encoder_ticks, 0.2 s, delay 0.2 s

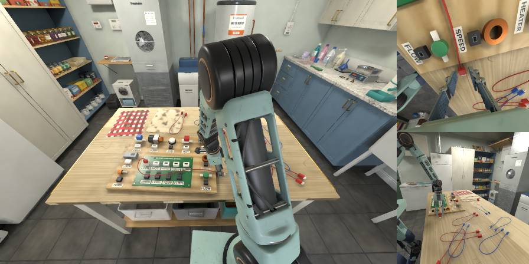R joints -32 30 -14 125 -17 32 123, 395 45 39, 0 -30 -95, 100 3 -1, 36. Torso joints 416. Base. Camera 3 141 678, 73 5 -68, 6 -100 0
1688,2389,1887,3474,1850,2418,3443,36,416,0,0,2048

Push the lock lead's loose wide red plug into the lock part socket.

1685,2398,1885,3476,1850,2406,3448,36,416,0,0,2048
